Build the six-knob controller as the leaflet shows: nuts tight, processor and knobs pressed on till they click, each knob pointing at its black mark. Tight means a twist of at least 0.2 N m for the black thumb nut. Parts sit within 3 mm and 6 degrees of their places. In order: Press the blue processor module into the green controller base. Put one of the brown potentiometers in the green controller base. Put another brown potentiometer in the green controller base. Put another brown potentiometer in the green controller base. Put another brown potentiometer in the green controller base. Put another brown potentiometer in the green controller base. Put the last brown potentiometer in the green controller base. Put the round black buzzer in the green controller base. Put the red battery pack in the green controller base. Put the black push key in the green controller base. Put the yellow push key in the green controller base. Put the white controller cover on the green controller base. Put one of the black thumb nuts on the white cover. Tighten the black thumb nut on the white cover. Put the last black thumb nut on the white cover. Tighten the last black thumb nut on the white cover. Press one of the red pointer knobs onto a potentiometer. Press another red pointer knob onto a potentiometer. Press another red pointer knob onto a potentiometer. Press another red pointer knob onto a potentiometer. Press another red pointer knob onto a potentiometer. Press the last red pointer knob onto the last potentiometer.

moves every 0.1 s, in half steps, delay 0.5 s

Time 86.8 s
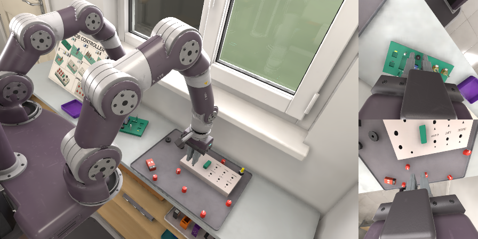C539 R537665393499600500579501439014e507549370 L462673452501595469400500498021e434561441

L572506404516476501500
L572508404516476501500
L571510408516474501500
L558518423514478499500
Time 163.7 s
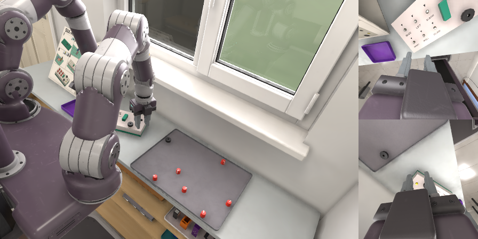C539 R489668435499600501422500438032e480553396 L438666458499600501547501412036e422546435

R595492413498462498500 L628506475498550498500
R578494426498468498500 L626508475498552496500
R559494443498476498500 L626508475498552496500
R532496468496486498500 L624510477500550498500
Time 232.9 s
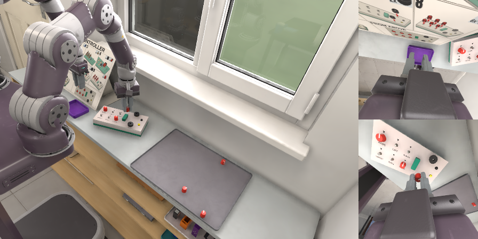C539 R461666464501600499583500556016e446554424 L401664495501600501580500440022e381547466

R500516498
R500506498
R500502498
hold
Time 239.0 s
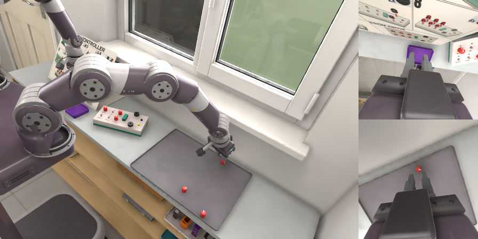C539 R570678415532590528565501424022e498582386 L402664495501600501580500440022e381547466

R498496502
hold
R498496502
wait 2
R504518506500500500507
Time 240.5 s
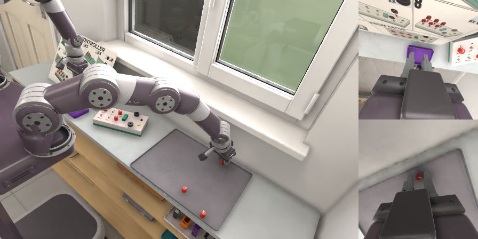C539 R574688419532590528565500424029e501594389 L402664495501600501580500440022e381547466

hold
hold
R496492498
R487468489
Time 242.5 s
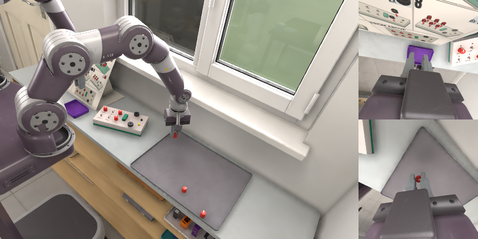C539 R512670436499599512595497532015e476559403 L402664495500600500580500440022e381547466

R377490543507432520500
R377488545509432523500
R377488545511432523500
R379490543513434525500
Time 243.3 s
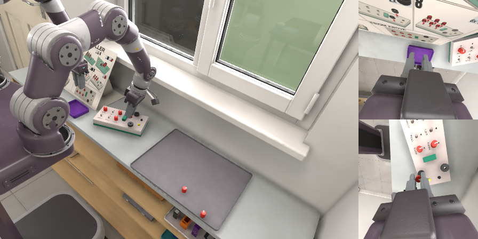C539 R461666455469595497520509598015e456557419 L402664495500600500580500440022e381547466

R490526501
R498518498
R500508498
hold
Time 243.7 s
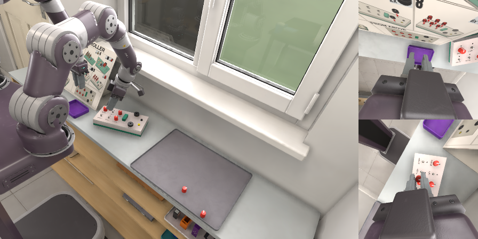C539 R442667462458590492484502599015e450562426 L401664496501600500580500440022e381547466

hold
hold
hold
hold
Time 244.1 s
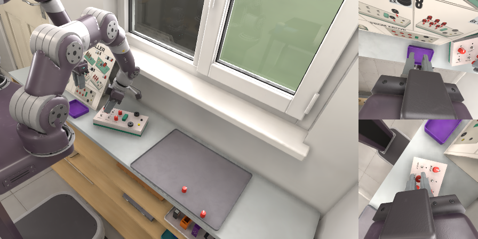C539 R441672463457590492482500598015e450565428 L401664495500600500580500440022e381547466

R500498496
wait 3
R500510498502502500500
R500520498
R500520498
R500516498
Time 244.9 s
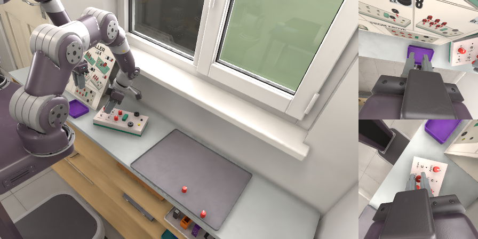C539 R441672462457590492482500598015e450565428 L401664495501600500580500440022e381547466

R498512498
R498508500
R500506500
R500508498
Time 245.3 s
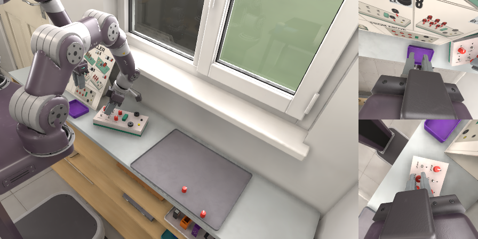C539 R441675462457590493483500598015e451567428 L401664495501600500580500440022e381547466

R500510498
R500508498
R500506498
R498508498
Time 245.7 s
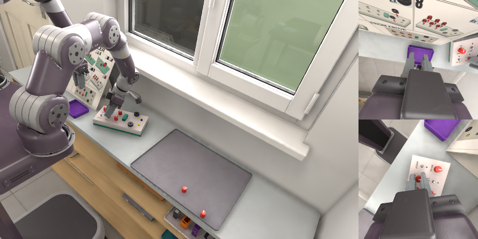C539 R441677463457590493483500598015e451569429 L401664495501600500580500440022e381547466

hold
hold
R498506498500500500515
R498506498500500500506
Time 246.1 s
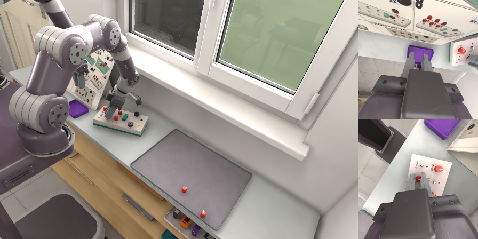C539 R441679462457590493483499598015e451570430 L401664495501600500580500440022e381547466

hold
hold
R500492496500502500500
R504466494498508498500
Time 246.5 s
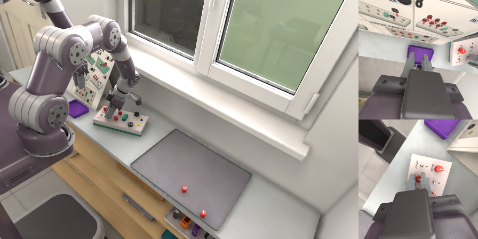C539 R441679462457590493483500598024e451571430 L401664495501600500580500440022e381547466

R513442487492516496500
R536446464484538491500
R563466442475560487500
R576486428471570484500
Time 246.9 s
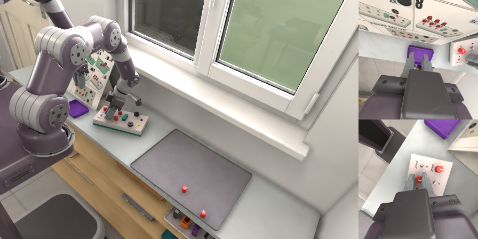C539 R441680462456590493483500599021e451571430 L401664496501600500580500440022e381547466

R580496424471572484500
R580502424473572484500
R580502424475572485500
R578502424477572485500
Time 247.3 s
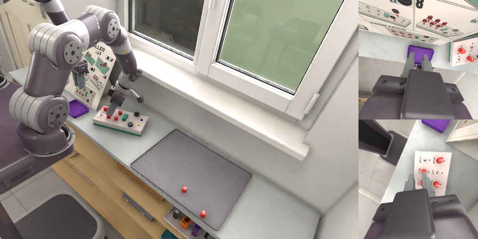C539 R449670455460592494511511599021e453561423 L401664495501600500580500440022e381547466

R578502424477574485500
R578502424477576485500
R580502426479576483500
R580502426483574485500
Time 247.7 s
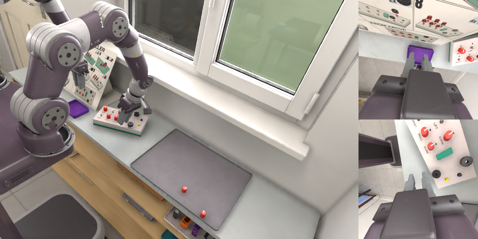C539 R466670440468594496561524575021e462556414 L402664495501600500580500440022e381547466

R580502426485574485500
R580502424485576485500
R578502424485578485500
R578502424487578485500
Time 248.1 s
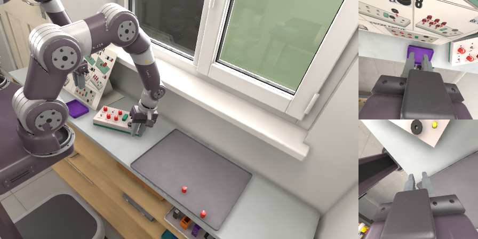C539 R483671424476597497593524527021e470554404 L402664495501600500580500440022e381547466

R580502424491576485500
R580500426493576486500
R578500424493578488500
R580502424495578488500
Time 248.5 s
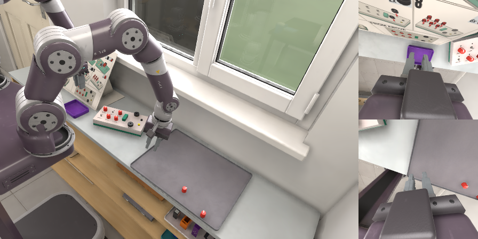C539 R500671408484599499594515470021e477555394 L402664495501600500580500440022e381547466

R576508428497576488500
R559520443497562490500
R540530462498542492500
R519522481498520494500
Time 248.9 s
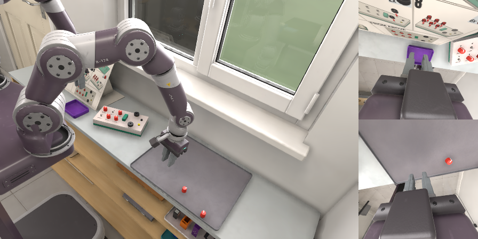C539 R517672393492600500563505423021e483557383 L402664495501600500580500440022e381547466

hold
R498498498500502498500
hold
hold
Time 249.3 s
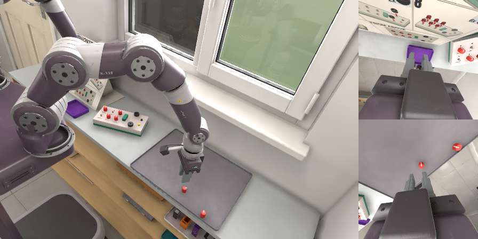C539 R530676381498600501524501403021e489563376 L402664495500600500580500440022e381547466

hold
hold
R498498502
hold
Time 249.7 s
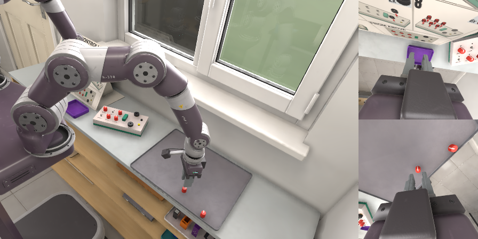C539 R531678380499600501520501402021e490564376 L402664495500600500580500440022e381547466

hold
hold
R496520500500500500508
R496544500
R498556500
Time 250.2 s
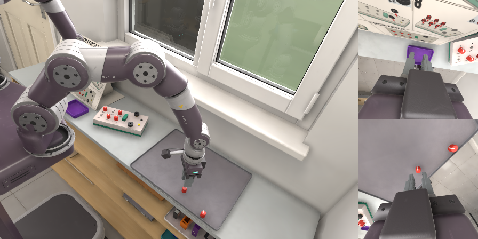C539 R531678380500600500520501402021e490564376 L402664495500600500580500440022e381547466

R498550500
R498528500
R496508500
hold
hold
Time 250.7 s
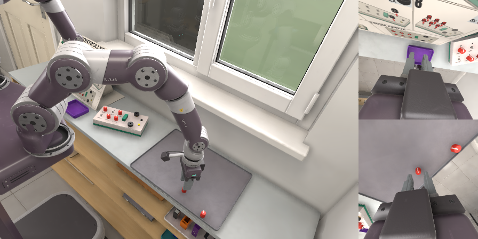C539 R530684380499600500520501402029e493570376 L402664495500600500580500440022e381547466

R498496500500500498470
hold
hold
R498498500
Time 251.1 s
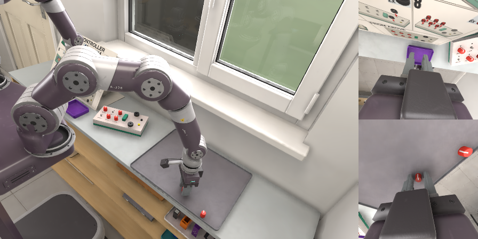C539 R530690380499600500520501402029e494573376 L402664495500600500580500440022e381547466

R498492500
R498464500
R494434504498498500500
R473418524498486502500
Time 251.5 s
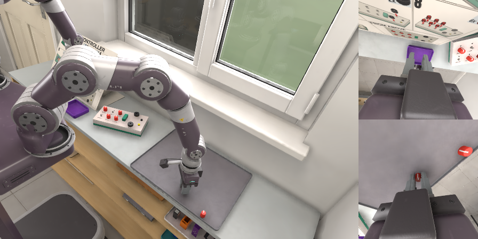C539 R530690380500600501520500402016e494573376 L402664495500600500580500440022e381547466

R449422551500476502500
R430446576500470502500
R415472591500468502500
R408486595502466502500
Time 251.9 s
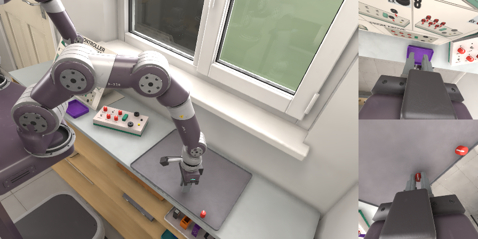C539 R530683380501600500521500402016e491567376 L402664495500600500580500440022e381547466

R406492597502466502500
R406492597502466502500
R406492597502466502500
R408492597502466502500
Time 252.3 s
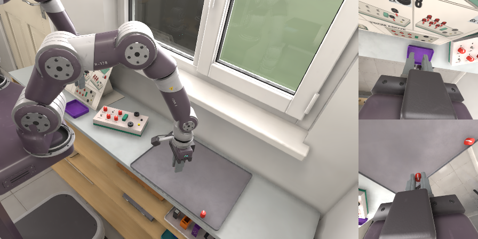C539 R517671395501600499541499409016e480555385 L402664495500600500580500440022e381547466

R408492595502466502500
R408492597502466502500
R406492597502466502500
R406492597502466502500
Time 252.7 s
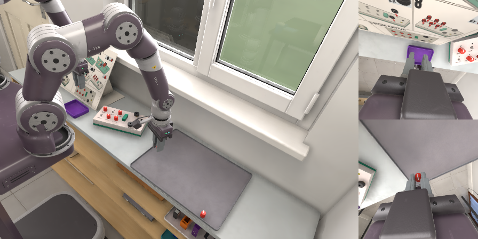C539 R498669416501600499562499422016e469551398 L402664495500600500580500440022e381547466

R408490595502466504500
R408492595502466504500
R408492595502468502500
R408494595502468502500
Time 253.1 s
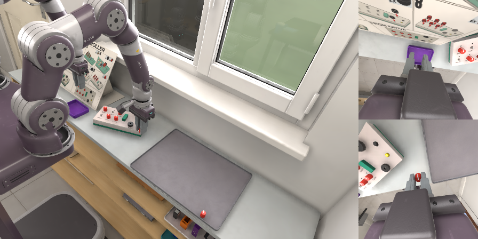C539 R478668437501600498580498440016e457550410 L402664495500600500580500440022e381547466

R415498589502468502500
R434510566502476502500
R458522542502484502500
R479528521
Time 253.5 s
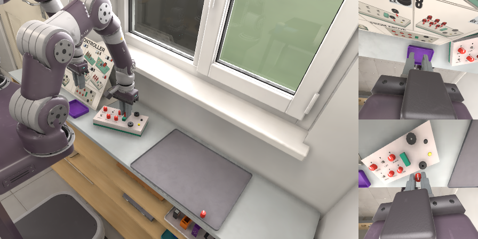C539 R462667455501600498591499459016e448551418 L401664495500600500580500440022e381547466

R494526506
R498516500
R500508500
hold
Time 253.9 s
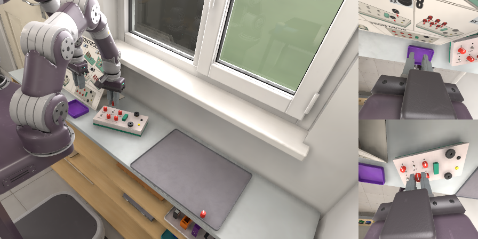C539 R446669472500600498598499479016e437558429 L401664496501600500580500440022e381547466

hold
hold
hold
hold
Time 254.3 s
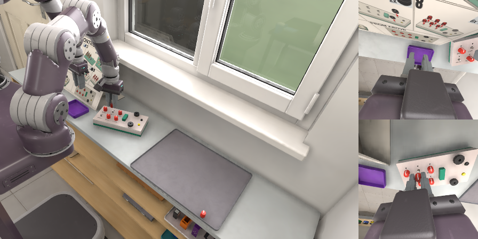C539 R445673474500600499598500479016e437561431 L401664496501600500580500440022e381547466

R500498496
hold
R500498496
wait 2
R500510498500498500500
R500520500
R500520500
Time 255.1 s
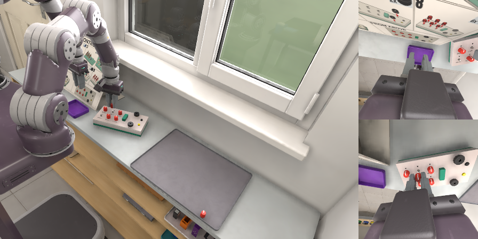C539 R445673473500600499598500479016e437561431 L401664496501600500580500440022e381547466

R500516498
R500512498
R500508498
R500506498
R498508498
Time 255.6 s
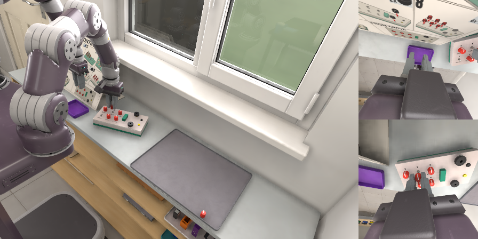C539 R445675473500600499598500480016e437562432 L401664495501600500580500440022e381547466

R498508498
R500508498
R500508498
R500508498
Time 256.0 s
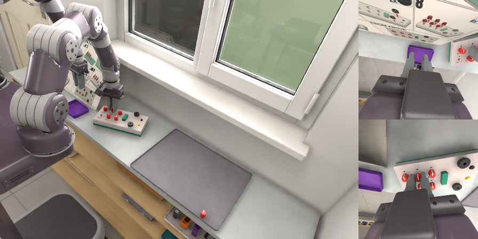C539 R445678473500600499598500480016e438565433 L401664496501600500580500440022e381547466

hold
hold
hold
R500506496500500500515
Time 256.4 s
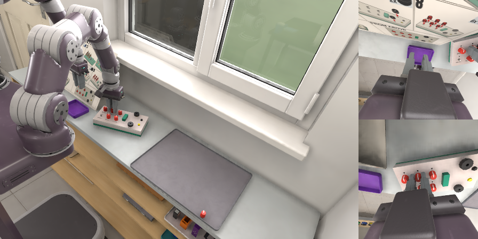C539 R445680473500600499598500480016e438566434 L401664496501600500580500440022e381547466

R500506496500500500506
hold
hold
R500480496
R502452492
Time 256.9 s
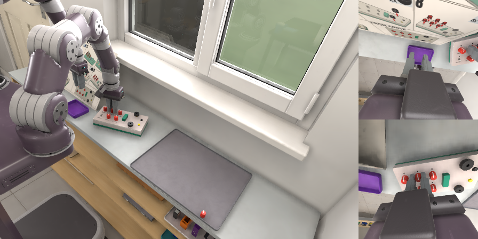C539 R445680473500600499598500480016e438566434 L401664495501600500580500440022e381547466

R522442473502498500500
R552454439
R575474414500498500500
R586490405498498500500
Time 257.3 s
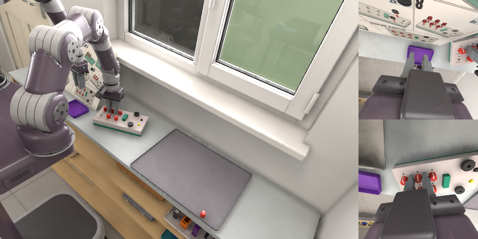C539 R445681473500600499598500480022e438566434 L401664496501600500580500440022e381547466

R586498403498498500500
R586500403
R586500401498498498500
R584502401498496498500
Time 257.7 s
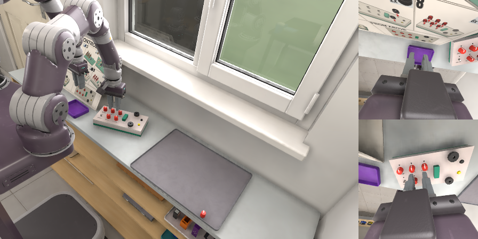C539 R452671465500600500598500481022e443555424 L401664496501600500580500440022e381547466

R586502401
R586500401498498498500
R584500401
R584502403498498498500
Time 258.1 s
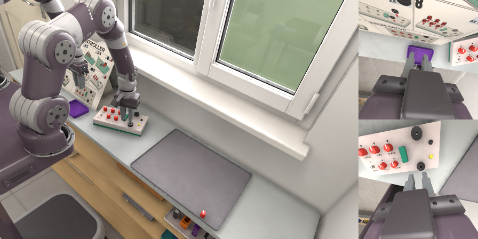C539 R471671444499600500598501483022e455552414 L402664496501600500580500440022e381547466

R586502401
R586500401496498498500
R586500401496496498500
R584500401
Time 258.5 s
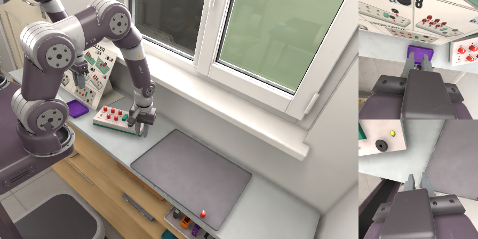C539 R486671426499600501599501485022e464551405 L402664495501600500580500440022e381547466

R586500401498498498500
R586500401
R584502403498498498500
R584500403
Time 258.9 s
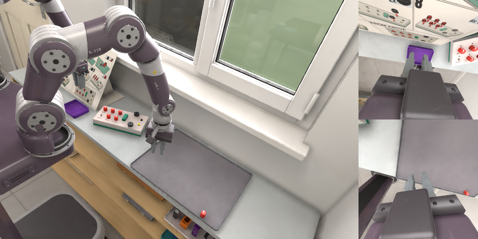C539 R507672403499600501599502486022e477553388 L402664495501600500580500440022e381547466

R584500403498498498500
R582504404498498498500
R567514420498498498500
R543528446
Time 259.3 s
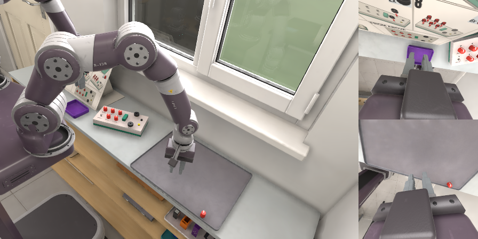C539 R525672382498600501599502488022e487559375 L402664495501600500580500440022e381547466

R522526471
R507512488
hold
R498498500
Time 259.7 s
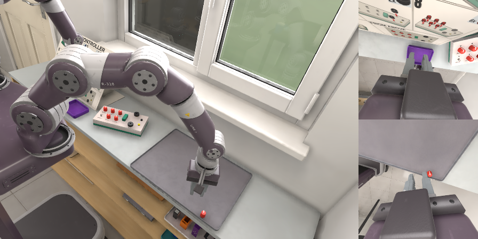C539 R543673362498600501599502489022e495568364 L402664495500600500580500440022e381547466

hold
hold
hold
R498498502
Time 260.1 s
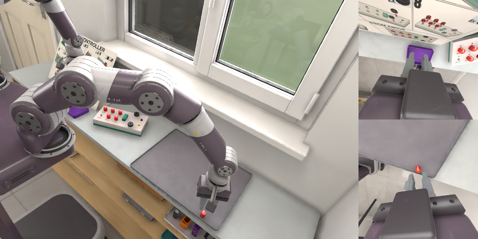C539 R547678357499600501599501490022e497573362 L402664495500600500580500440022e381547466

hold
hold
hold
R496520500500498500507
R496542500
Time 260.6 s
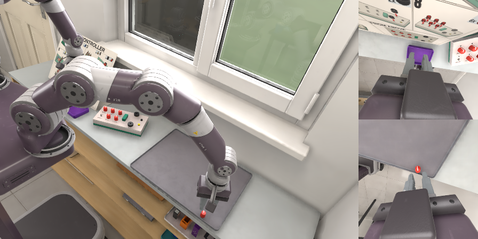C539 R547678357499600500599501490022e497573362 L402664495500600500580500440022e381547466

R498552500
R498548500500500498500
R496528500
hold
R498496500
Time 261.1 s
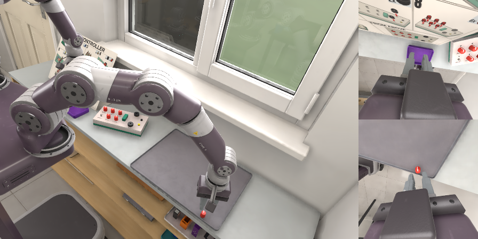C539 R547681357499600500600501491029e498576362 L402664495500600500580500440022e381547466

hold
R500498500500500500471
hold
hold
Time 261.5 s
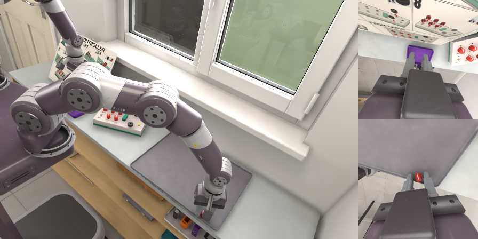C539 R547689357499600500600501491029e499581362 L402664495500600500580500440022e381547466

hold
R496492500
R496464498
R494432504
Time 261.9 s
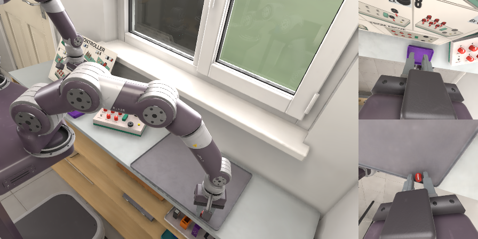C539 R547689357499600500600501491016e499581362 L402664495500600500580500440022e381547466

R471418524
R443422551500502500500
R420446574
R407472587500502502500
R401488591
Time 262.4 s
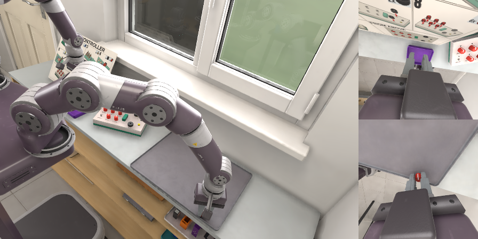C539 R547685357500600500600500491016e497575362 L402664495500600500580500440022e381547466

R401492591502502502500
R401494591
R399492590502502502500
R399492592502504502500
